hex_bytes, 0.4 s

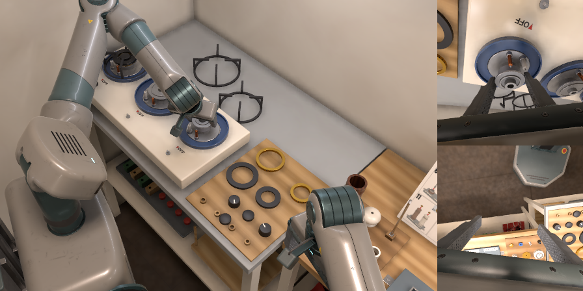R 174 861 377, 0 100 0, -44 0 90, 128. L -50 1032 969, 15 86 48, -95 0 30, 64. Base. Camera 1135, 0 77 64, 100 0 0

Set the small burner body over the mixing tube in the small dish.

80080080080080080000085C80089B80080080093E800800800
